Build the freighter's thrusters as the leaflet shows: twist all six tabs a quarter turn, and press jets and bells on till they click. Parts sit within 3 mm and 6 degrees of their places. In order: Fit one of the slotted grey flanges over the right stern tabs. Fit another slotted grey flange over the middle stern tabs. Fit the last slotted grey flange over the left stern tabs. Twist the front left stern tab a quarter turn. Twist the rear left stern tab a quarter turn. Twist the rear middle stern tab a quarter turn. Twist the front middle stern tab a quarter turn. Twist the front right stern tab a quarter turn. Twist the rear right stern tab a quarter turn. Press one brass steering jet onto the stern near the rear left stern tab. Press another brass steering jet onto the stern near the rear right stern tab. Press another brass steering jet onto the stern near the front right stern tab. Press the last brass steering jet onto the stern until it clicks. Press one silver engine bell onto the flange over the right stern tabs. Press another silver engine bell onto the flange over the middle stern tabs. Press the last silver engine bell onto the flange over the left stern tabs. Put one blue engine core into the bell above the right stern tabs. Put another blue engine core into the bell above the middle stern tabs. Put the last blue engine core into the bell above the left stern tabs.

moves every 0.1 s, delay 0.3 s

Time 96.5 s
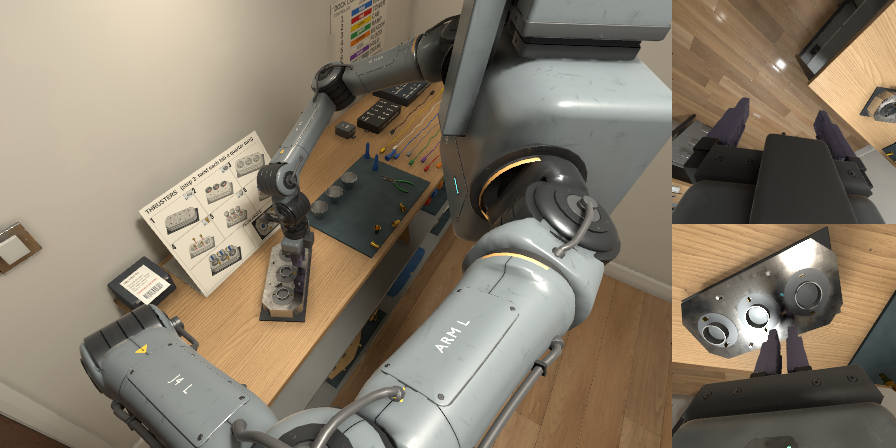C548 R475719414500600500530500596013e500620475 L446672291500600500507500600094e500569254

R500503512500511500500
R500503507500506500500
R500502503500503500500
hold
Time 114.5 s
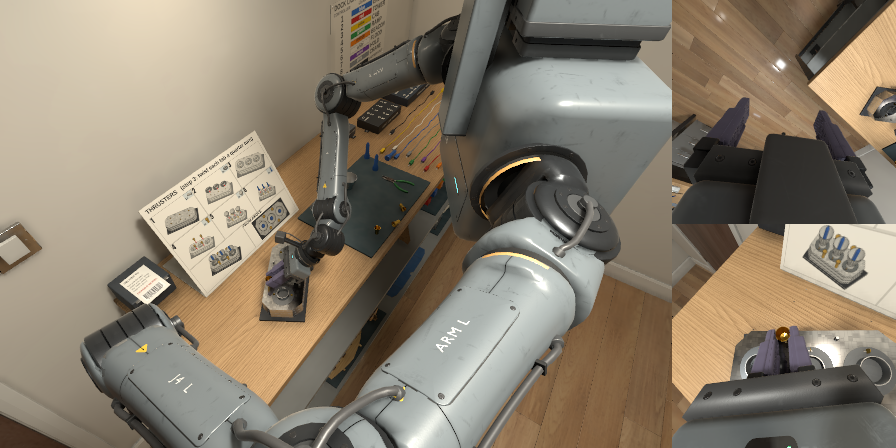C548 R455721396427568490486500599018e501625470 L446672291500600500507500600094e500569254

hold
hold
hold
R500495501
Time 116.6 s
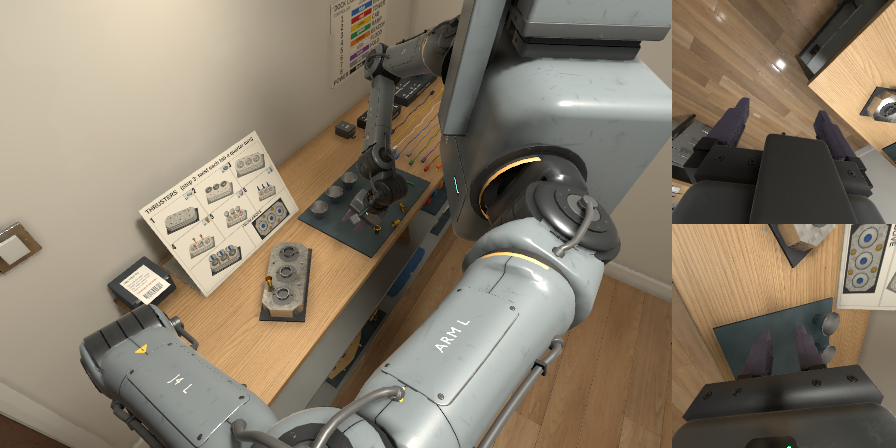C548 R517713446462588528418453534034e541622508 L446672291500600500507500600094e500569254

R551512540515483481500e519496506
R549513539515483480500
R544515534512486482500
R534516527509490486500
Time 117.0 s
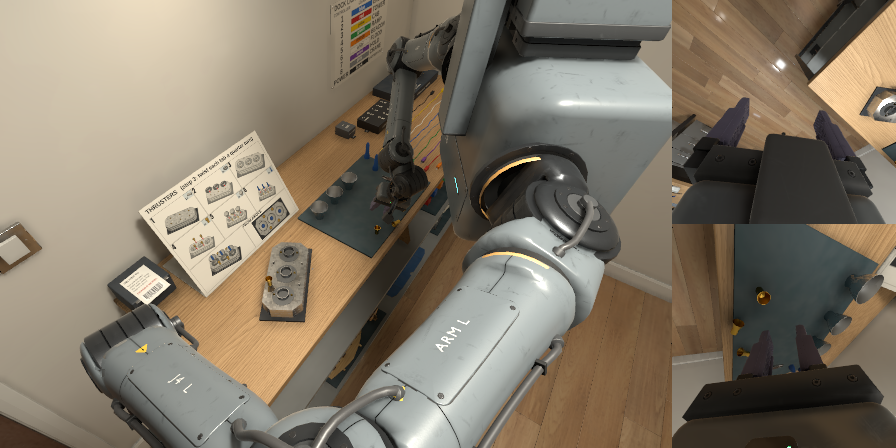C548 R536715462473587541405469504034e549619512 L446672291500600500507500600094e500569254

R520514516505494491500
R510511507502497496500
R503506503501499499500
hold
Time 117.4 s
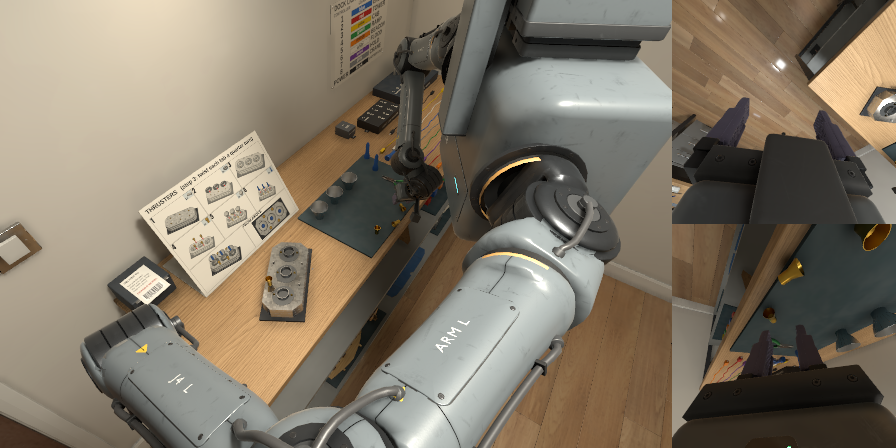C548 R556722478486583554402498478034e554620512 L446672291500600500507500600094e500569254

hold
hold
hold
hold
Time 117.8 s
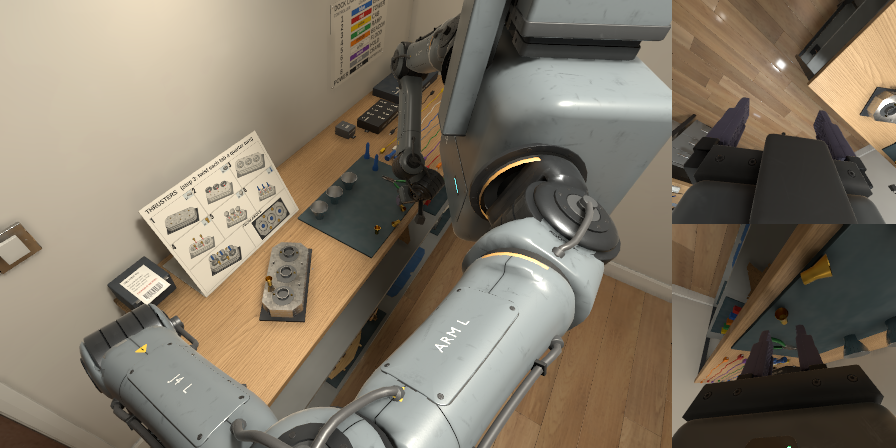C548 R557724479487583555403500476034e552622511 L446672291500600500507500600094e500569254

R499505499499499500500
R498509499
R497514500500498500500
R500517501500498499492
R498514500500499500500
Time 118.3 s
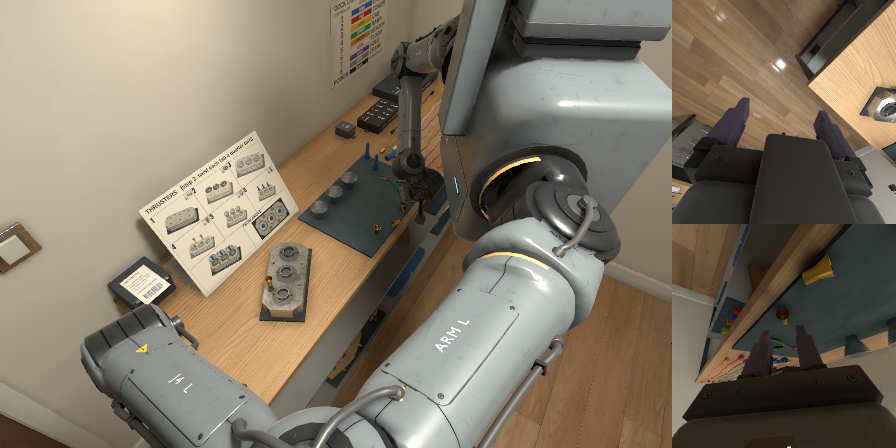C548 R558725479487583554403500476034e550622510 L446673291500600500507500600094e500569254

R499509501
R501504501
hold
hold
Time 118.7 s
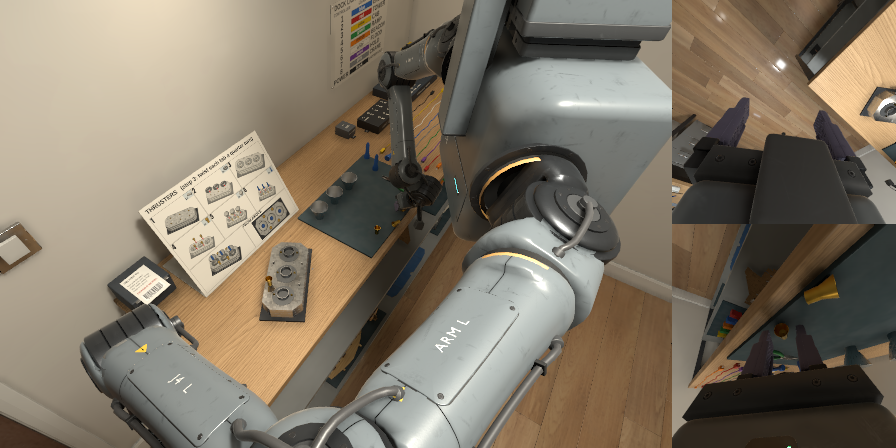C548 R556731479485583554404500474034e542626506 L446672291500600500507500600094e500569254

R500500500500500500474
R500500500
hold
hold
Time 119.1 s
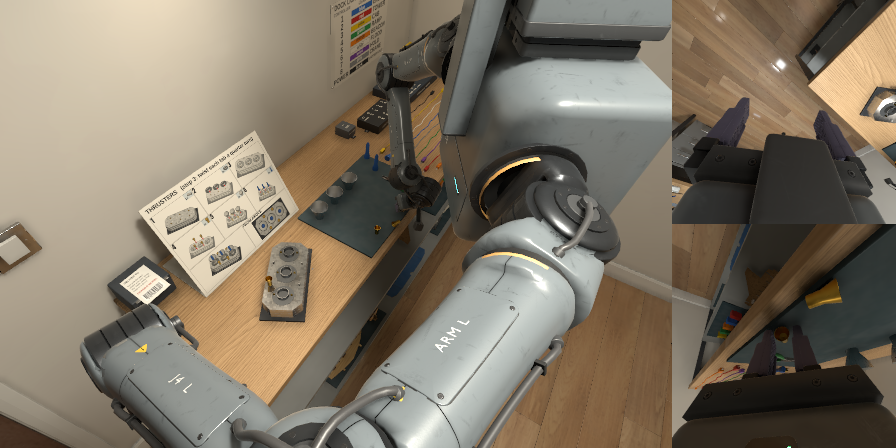C548 R556732479486583554403500474026e541626505 L446672291500600500507500600094e500569254

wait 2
R500494499
R497488498498500500500
R488480493495501500500
R475475486491501500500
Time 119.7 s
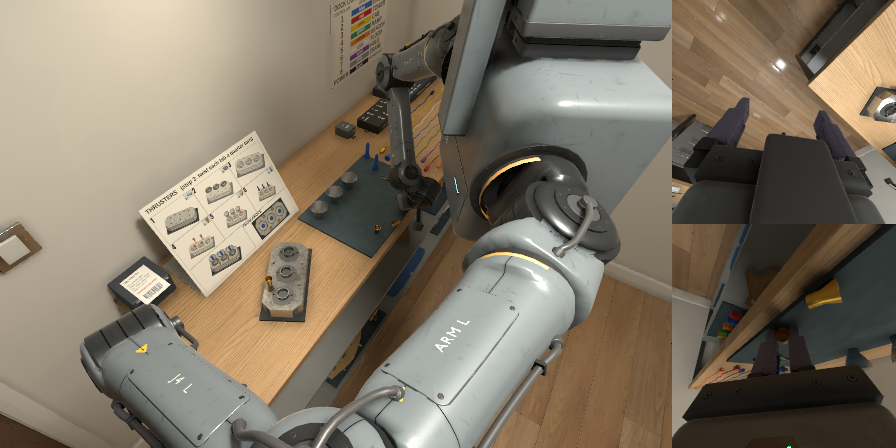C548 R556732479485583554403500474018e541626505 L446672291500600500507500600094e500569254

R465474479486502500500e491464516
R455475472482503500500e492460517
R450477469479503499500
R447479465478503500500
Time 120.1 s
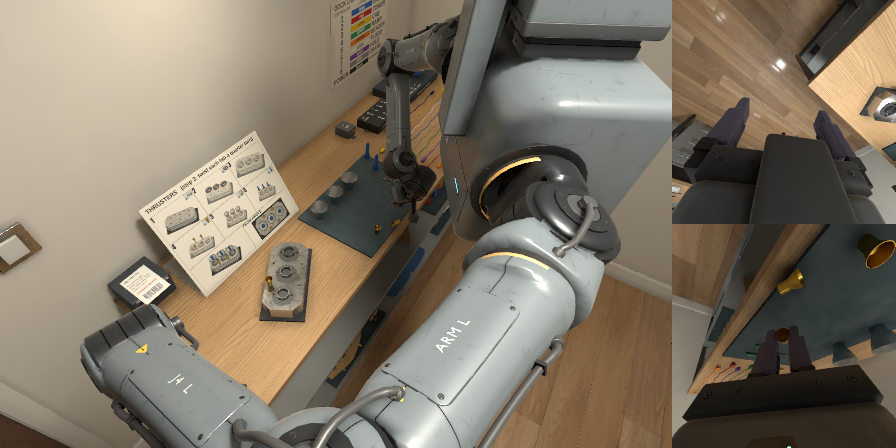C548 R547722473486590542403497476018e540615511 L446672291500600500507500600094e500569254

R444484464477503500500
R443490464477503499500
R442495464477504498500
R442498463476504498500
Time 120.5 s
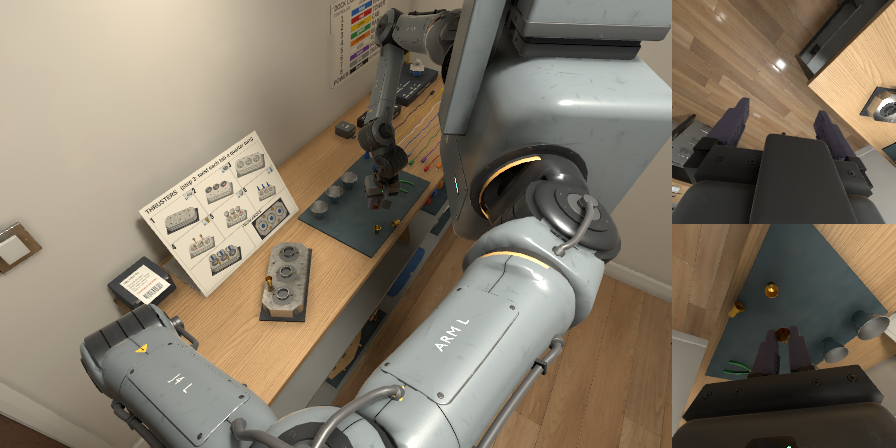C548 R527713460489598516402492482018e540604515 L446673291500600500507500600094e500569254

R442499463475503498500e478499491
R441499464476503497500
R441500464476504497500
R442502463476504497500
